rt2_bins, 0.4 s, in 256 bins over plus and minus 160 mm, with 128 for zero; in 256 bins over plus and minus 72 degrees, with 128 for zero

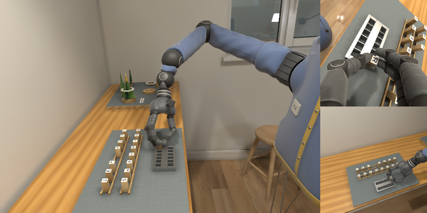R 628 -106 70, 10 61 -78, 87 33 37, 9, tips 0 -17 177, 15 13 177, -15 17 179. Base. Camera 558 710 543, 7 -93 -37, -100 -5 -6

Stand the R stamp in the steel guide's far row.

0 128 128 128 128 128 128 244 128 126 129 128 128 128 128 132 130 128 128 128
